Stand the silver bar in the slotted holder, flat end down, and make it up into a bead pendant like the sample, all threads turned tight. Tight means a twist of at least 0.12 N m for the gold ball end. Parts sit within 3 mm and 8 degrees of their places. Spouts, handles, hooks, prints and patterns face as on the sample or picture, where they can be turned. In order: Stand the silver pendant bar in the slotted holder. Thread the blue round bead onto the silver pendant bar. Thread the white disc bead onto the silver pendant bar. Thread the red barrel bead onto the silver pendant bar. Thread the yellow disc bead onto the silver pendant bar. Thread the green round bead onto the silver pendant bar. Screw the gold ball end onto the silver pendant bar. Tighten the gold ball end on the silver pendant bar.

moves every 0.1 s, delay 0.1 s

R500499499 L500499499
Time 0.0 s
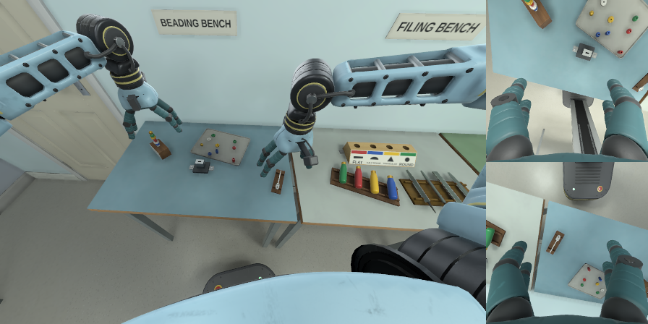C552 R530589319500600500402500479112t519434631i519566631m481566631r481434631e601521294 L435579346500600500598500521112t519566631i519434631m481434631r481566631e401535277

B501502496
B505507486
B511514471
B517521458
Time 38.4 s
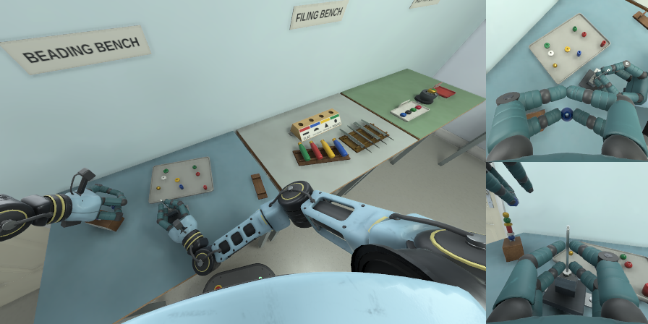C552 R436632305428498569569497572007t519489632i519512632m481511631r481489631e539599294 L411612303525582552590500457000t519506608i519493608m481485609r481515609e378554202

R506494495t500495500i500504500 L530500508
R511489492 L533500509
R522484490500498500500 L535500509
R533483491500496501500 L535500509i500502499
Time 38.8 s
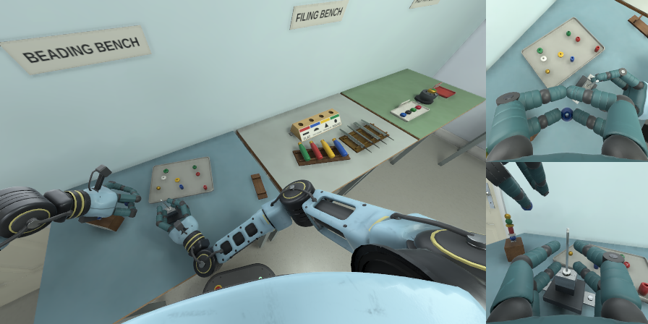C552 R438630304428498569569497572019t519483632i519517632m481517631r481483631e540599295 L420612306524582552590500457000t519506608i519493608m481485609r481515609e376553208

R547487498500492501500i500500499e543483526 L535500509
R558493504499489501500 L535500510500501500500
R566498510499486501500 L533501509
R569501512499485500500 L529502508
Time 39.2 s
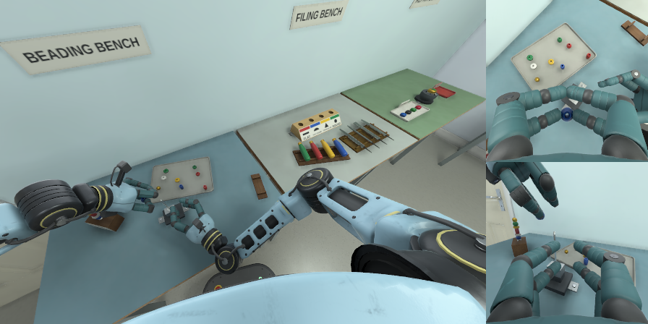C552 R452627303422499562562498578019t519483632i519517631m481517631r481483631e552595302 L430613309525582552590500457000t519506608i519493608m481485609r481515609e374552218

R570502512499485500500 L522505505e499496527
R570503512499485500500e576469500 L516508503
R567503511499486501500e578474488 L509509501
R563503510499486501500e574478479 L505508500500500500500
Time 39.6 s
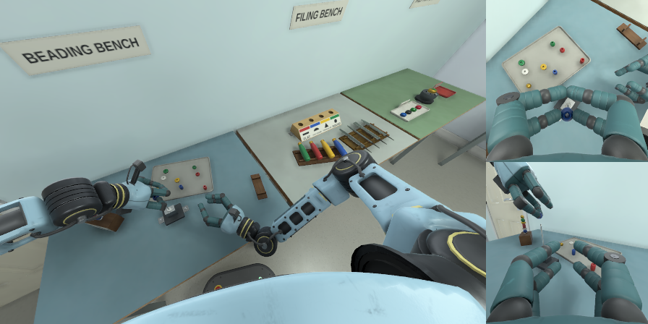C552 R473627306413500549549499587019t519483632i519517631m481517631r481483631e573584307 L437615311525582552590500456000t519506608i519493608m481485609r481515609e374551227

R551503508499489500500e558481479
R538503506499491500500e542486481
R523502503
hold
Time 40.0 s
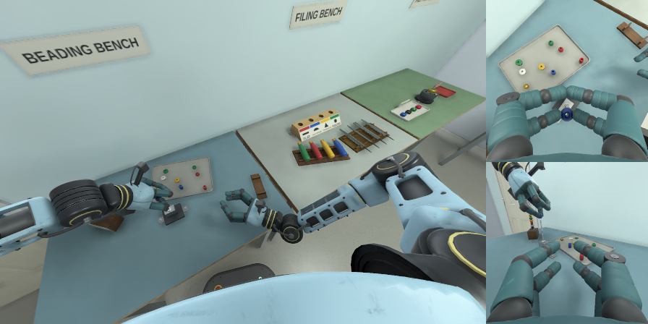C552 R488628309408500538538500592019t519483632i519517631m481517631r481483631e593578301 L437616311525582551590500456000t519506608i519493608m481485609r481515609e373551229

R505500500
hold
Li500501499
hold
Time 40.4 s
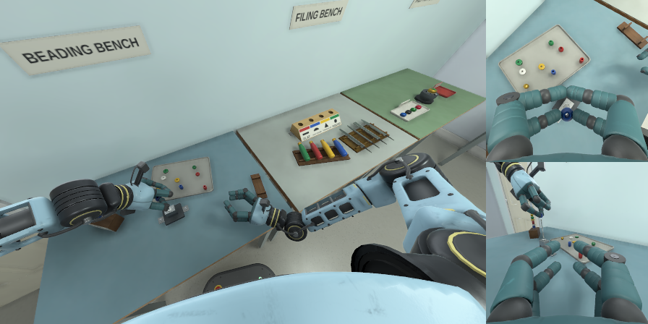C552 R490628309407500537537501593019t519483632i519517631m481517631r481483631e597577299 L437616311525582551590500456000t519506608i519493608m481485609r481515609e374551229

hold
L500504499
L499509500
L499519500i500502499
L500528499
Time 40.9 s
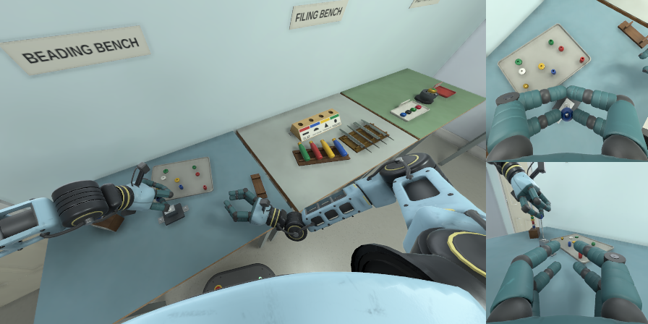C552 R490628309407500537537501593019t519483632i519517631m481517631r481483631e597577299 L437618312525582552590500456000t519506608i519492608m481485609r481515609e374551229

L500538499
L500543499
L500540498
L500533498e503507515
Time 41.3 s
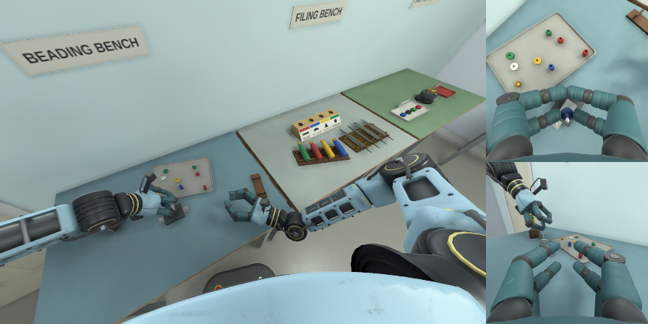C552 R490628309407500537537501593019t519483632i519517631m481517631r481483631e597577299 L437630312525582551590500456000t519506608i519493608m481485609r481515609e374553233

L500521498t500503500i500498500m500501499r500499499
L501511499t500509501i500492501m500498500r500502500
Lt500512501i500489501m500496500r500504500
Lm500496500
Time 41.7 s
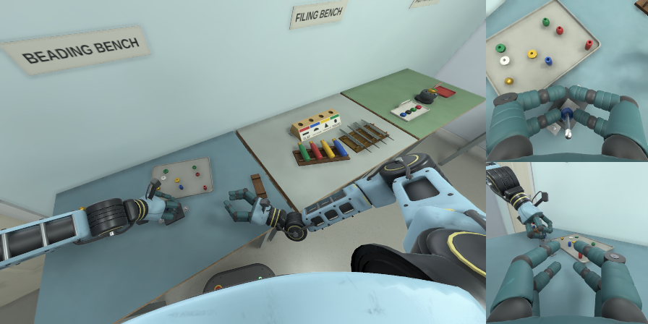C552 R490629309407500537537501593019t519483632i519517631m481517631r481483631e597577299 L437637312525582551590500456006t519511609i519489609m481484609r481516609e375555236

Lt500506500i500494500
hold
hold
hold
L501491499
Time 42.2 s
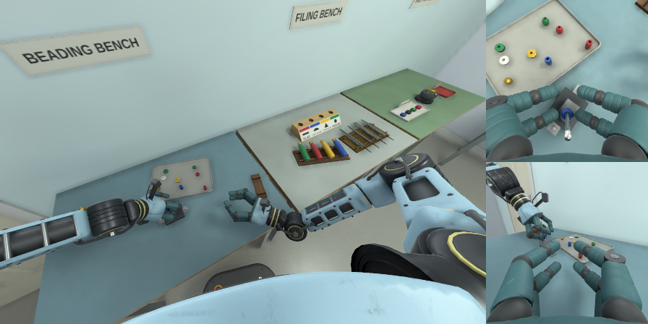C552 R490629309407500537537501593019t519483632i519517631m481517631r481483631e597577299 L437637312525582551590500456022t519519609i519481609m481481609r481519609e375556237

L501481499
L500465499
L500452500
L499442503499499500500
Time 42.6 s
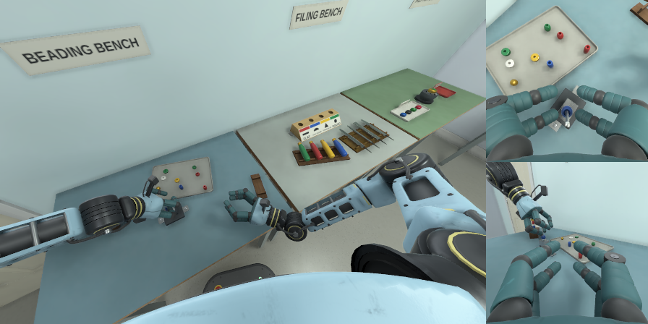C552 R490629309407500537537501593019t519483632i519517631m481517631r481483631e597577299 L437631312525582552590500456022t519519609i519481609m481481609r481519609e374554234

L496442508497499501500t500499500i500501500m500501500r500499500
L488456523495499502500t500498499i500503499m500503499r500497499
L479474539494499503500t500499500i500501500m500501500r500499500
L473489552494499502500t500498499i500503499m500503499r500497499e507487538
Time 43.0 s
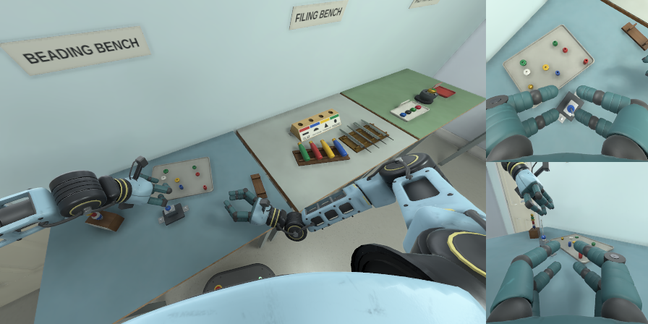C552 R490628309407500537537500593019t519483632i519517631m481517631r481483631e596577300 L434614316523584549591500458020t519518609i519482609m481482609r481518609e374550231

L469496559494499502500t500500501i500501500m500501500r500500501e509487542
L468500560495498503500t500498499i500503499m500503499r500497499e513489546
L468504559495498503500t500499500i500500501m500500501r500500501
L470516555495498503500
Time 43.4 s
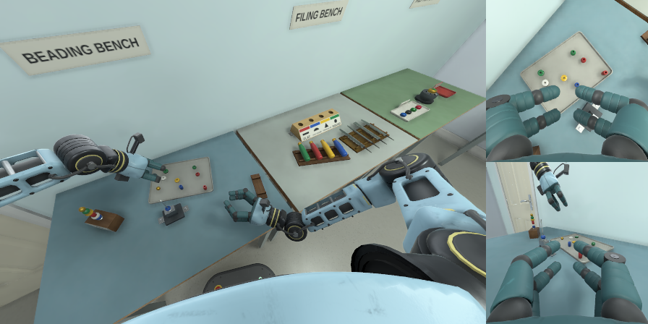C552 R490628309407500537537501593019t519483632i519517631m481517631r481483631e597577299 L425613334520588543591499459017t519517609i519484609m481484609r481516609e376546243

L473529549495498503500r500501500
L480545537495498504500i500499500
L486555525496498503500
L493560513497498503500
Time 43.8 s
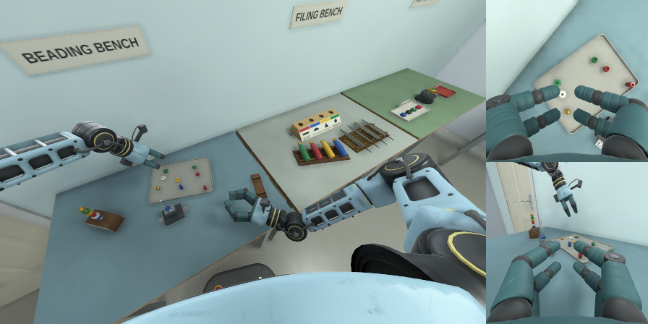C552 R490628309407500537537501593019t519483632i519517631m481517631r481483631e597577299 L417623349517591537592499460017t519516609i519484609m481484610r481517609e382547258

L496558505498499503500
L499548500499499502500
L499535498499499502500
L500521498
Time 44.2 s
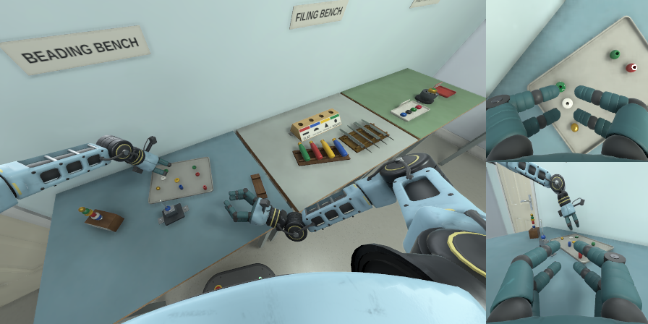C552 R490628309407500537537501593019t519483632i519517631m481517631r481483631e597577299 L415640351515593535592500461017t519516609i519483609m481484610r481517609e387555265

hold
hold
hold
hold
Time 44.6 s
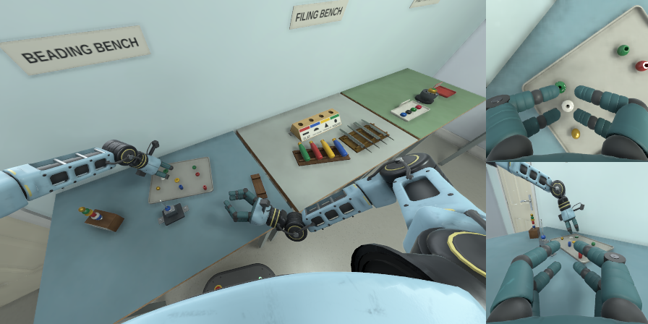C552 R490628309407500537537501593019t519483632i519517631m481517631r481483631e597577299 L415643351514593534592500462017t519516609i519483609m481484610r481517609e388557266

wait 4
L500499499
hold
hold
L500506499500496500500e503499503
L500513499501493499500
L500519499501493500500
L500520498t500495500i500505500m500506499r500495500
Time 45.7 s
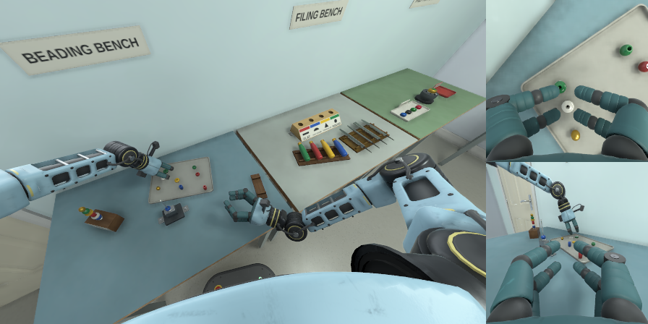C552 R490628309407500537537501593019t519483632i519517631m481517631r481483631e597577299 L415645351513593535594500465017t519516609i519483609m481484610r481517609e389557267

L500515499500498500500
Li500505500
Lt500495500i500505500
Lt500495500i500505500m500501500r500500501
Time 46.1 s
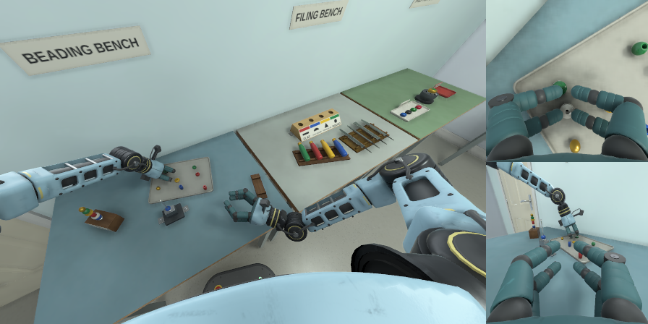C552 R490628309407500537537501593019t519483632i519517631m481517631r481483631e596577299 L415650351512593536595500468008t519512609i519487609m481487609r481514609e390559268

L500503499t500495500i500505500
Lt500495500i500505500
Lt500500499i500501499m500502499r500499500
Lt500500498i500502497m500505497r500497498
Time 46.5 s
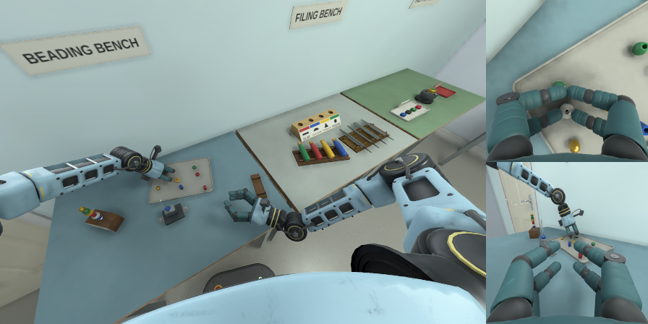C552 R490629309407500537537501593019t519483632i519517631m481517631r481483631e596577299 L415650351512593535595500468000t519506609i519492609m481486610r481513608e390560268

Lt500501499i500501498m500503498r500498499
Lt500499499i500502498m500505497r500497499
Lt500499500i500500499m500503498r500498500
L500502499i500502499m500504498r500496500
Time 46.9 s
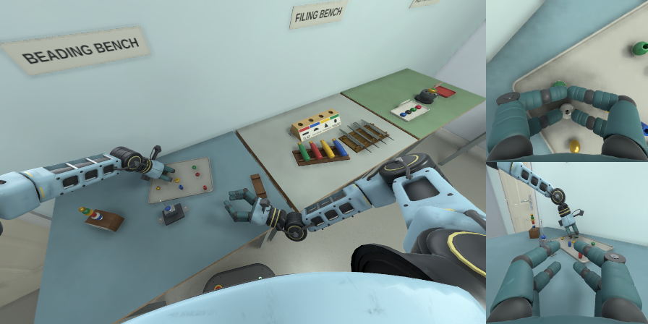C552 R490629309407500537537501593019t519483632i519517631m481517631r481483631e596577299 L415650351512593535595500468000t519507608i519493608m481487609r481514608e390560268

Li500501499m500503498r500498500
hold
Lr500498500
L500501499
Li500501500
hold
L500500499
Li500501499
L500499499
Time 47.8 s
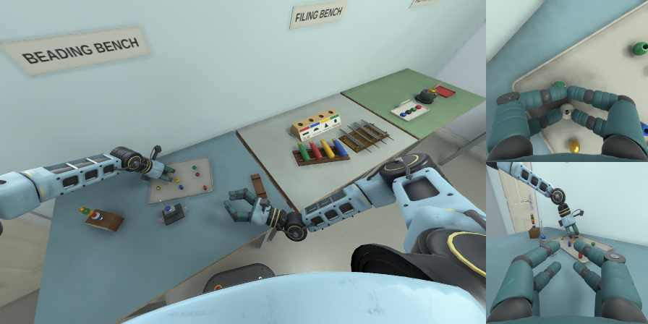C552 R490629309407500537537501593019t519483632i519517631m481517631r481483631e596577299 L415650351512593535595500468000t519507608i519493608m481486609r481513608e390560268

L500497499
L500490499
L500481498
L503467494500499500500m500503499r500498500
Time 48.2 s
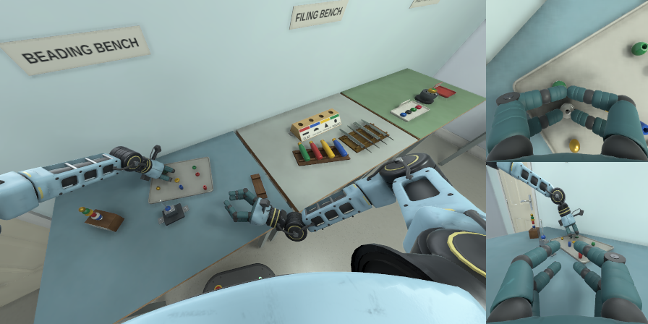C552 R490628309407500537537501593019t519483632i519517631m481517631r481483631e597577299 L415650351512593535595500468000t519507608i519493608m481488608r481513608e390559268

L506457487500498500500
L513455474500497500500t500497501i500503501m500503502r500497501
L520458461500496500500m500503502r500496501
L525461452500496500500m500504502r500496501
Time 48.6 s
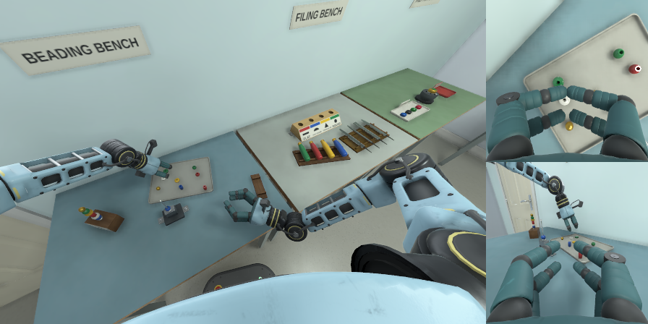C552 R490628309407500537537501593019t519483632i519517631m481517631r481483631e597577299 L416638348511593536595500470000t519506608i519493609m481491608r481511608e386553263

L527463448500496500500m500504500r500496500e483481468
L528464446499496500500i500503498m500501499r500499500
L528465446499496500500t500497498i500505497m500502498r500498499
L528465446499496499500r500498498
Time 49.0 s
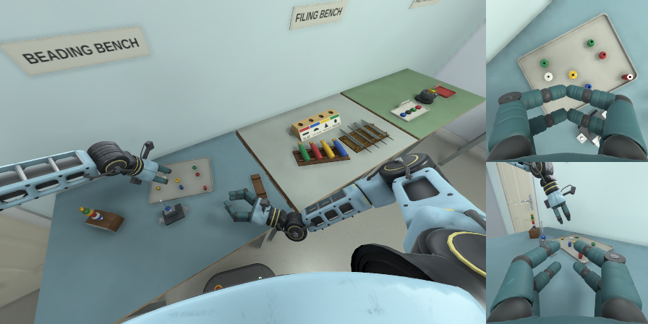C552 R490629309407500537537501593019t519483632i519517631m481517631r481483631e596577299 L424627333509592537597501474000t519505610i519493611m481494609r481507609e380547253

L527468447
L524478455499497500500t500498498i500504497
L519490465499498500500i500503497
L512500478
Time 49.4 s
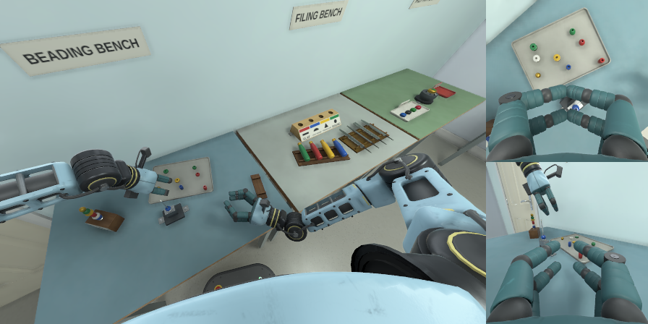C552 R490629309407500537537501593019t519483632i519517631m481517631r481483631e596577299 L432617317508592538598500478000t519505610i519493610m481494609r481507608e376545244

L506504488
Lt500499498
L501502497i500503497
hold
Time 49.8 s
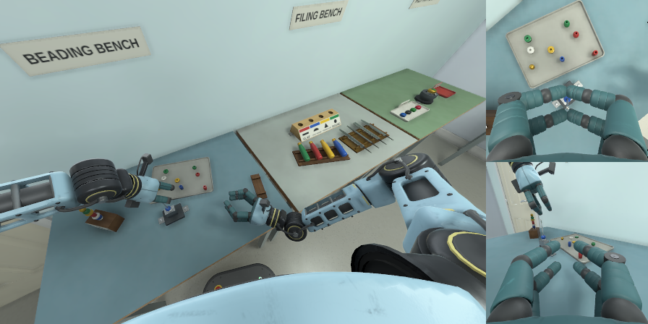C552 R490629309407500537537501593019t519483632i519517631m481517631r481483631e596577299 L435617312508593537598500479000t519505609i519493610m481494609r481507608e376546242

Lt500499499i500502498
hold
hold
Lt500499499
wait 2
L499493503500501500500t500501499i500500498m500501499r500500499
L496488508500502500500t500506500i500495500m500496500r500504500
L489488522500504500500t500511500i500489500m500492500r500508500e503492507
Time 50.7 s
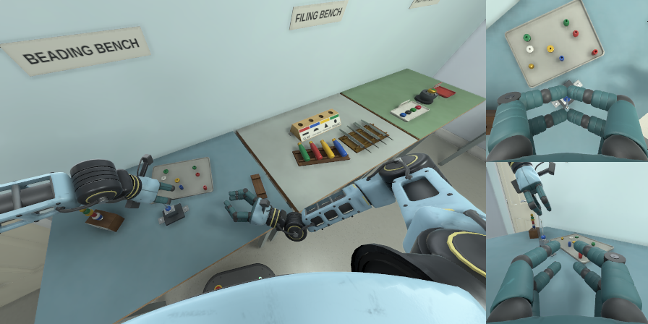C552 R490629309407500537537501593019t519483632i519517631m481517631r481483631e596577299 L435617312508593536598500479000t519506609i519493609m481494609r481507608e376546242

L482492537500506500500t500511501i500489501m500490501r500509501
L476496550500507500500m500493500
L472498557500508501500t500502500i500497500m500496500
L470500560501508501500
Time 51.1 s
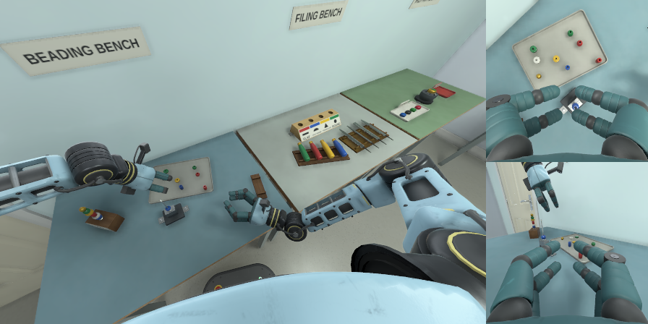C552 R490629309407500537537501593019t519483632i519517631m481517631r481483631e596577299 L431614321510593535596499474019t519518609i519483609m481485609r481515609e377544246

L470503560501509500500
L471514557501509500500
L475527551501509500500i500501500e518513535
L481543538501508501500t500499500e518518532
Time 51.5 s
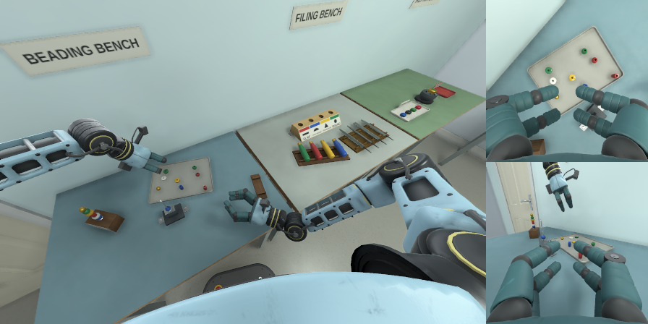C552 R490629309407500537537501593019t519483632i519517631m481517631r481483631e596577299 L421615340514593534593499464020t519518609i519482609m481484609r481517609e381544255

L487554525502507501500e517523527
L493559513502506501500
L497557504502505501500
L499547500
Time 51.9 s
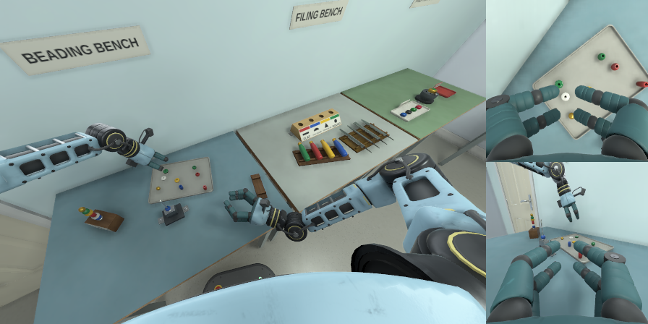C552 R490629309407500537537501593019t519483632i519517631m481517631r481483631e597577299 L416630350516593533590500457018t519517609i519483609m481484609r481517609e386550264

L500534498501502500500
L500520498
hold
L501503499
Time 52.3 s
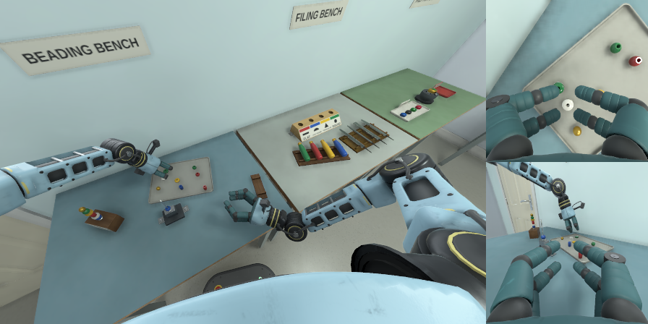C552 R490629309407500537537501593019t519483632i519517631m481517631r481483631e597577299 L416643351517593533589500454018t519517609i519483609m481484609r481517609e388556266

hold
hold
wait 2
L500507499500498500500
L500514498500496500500
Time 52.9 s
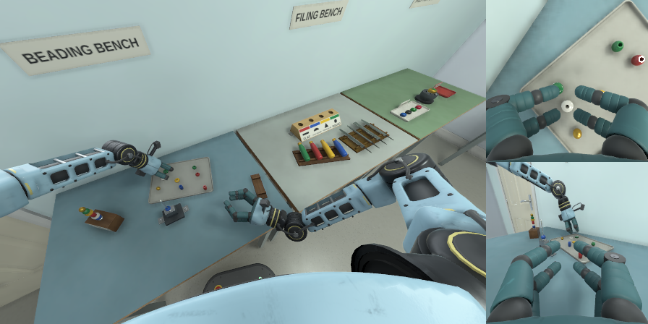C552 R490629309407500537537501593019t519483632i519517631m481517631r481483631e597577299 L416644351517593533589500454018t519517609i519483609m481484609r481517609e389557267

L500520498
L501520498t500495500i500505500m500505500r500495500
L501515499
L501509499t500495500i500505500m500505500r500495500
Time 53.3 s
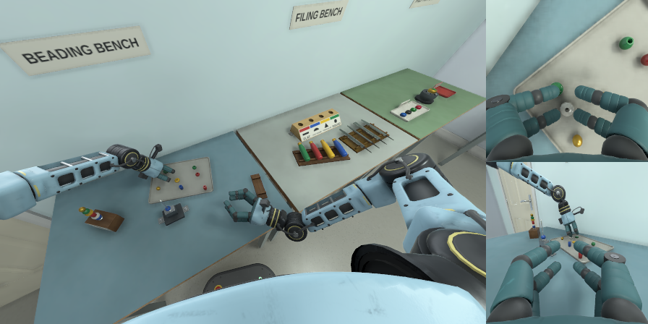C552 R490629309407500537537501593019t519483632i519517631m481517631r481483631e597577299 L416649351516593534590500457016t519516609i519484609m481484609r481516609e390559268

Lt500495500i500505500
Lt500495500i500505500m500500499r500500499
Lt500495500i500505500m500500499
Lt500495500i500505500
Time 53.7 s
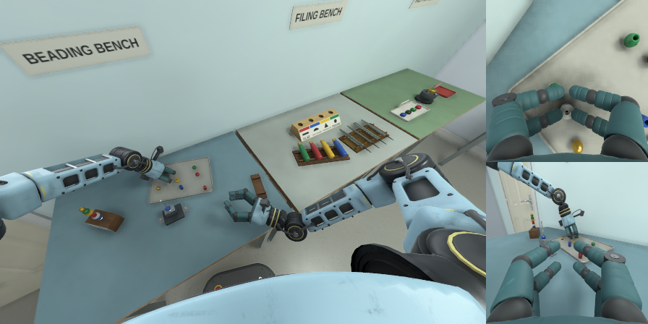C552 R490629309407500537537501593019t519483632i519517631m481517631r481483631e596577299 L416651351516593534590500457003t519509609i519490609m481487610r481513610e390561269

Lt500500499i500501500m500501500r500499500
Lt500500499i500502498m500504499r500496499
Li500501498m500503499r500497499
Lt500499499i500502497m500504498r500496498
L500500498t500498498i500503497m500505497r500494497
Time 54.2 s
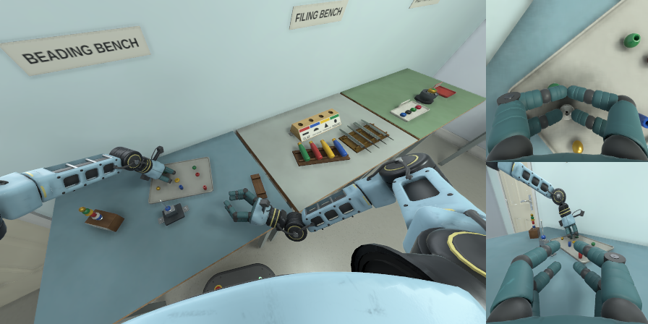C552 R490629309407500537537501593019t519483632i519517631m481517631r481483631e596577299 L416651351516593534590500457000t519507608i519493608m481487609r481514609e390561268

L500499498t500500499i500500499m500503499r500497499
hold
Lt500500501
L500498499t500499500i500502499m500504498r500496498
Lt500498498i500504497m500506496r500494496
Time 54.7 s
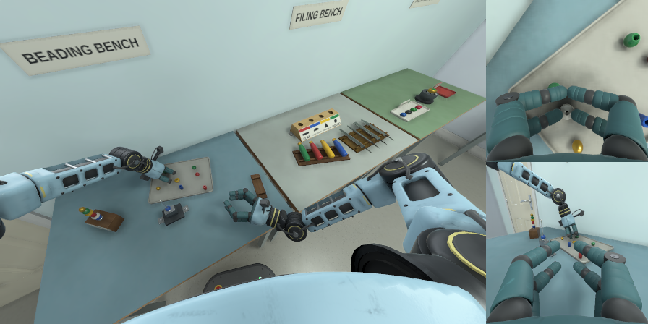C552 R490629309407500537537501593019t519483632i519517631m481517631r481483631e596577299 L416651351516593534590500457000t519507608i519493608m481487609r481513609e390560268

L500498500t500497498i500505497m500507496r500493496
L500497499t500499499i500502498m500505497r500495497
L500496499t500500501i500500501m500503499r500497499
hold
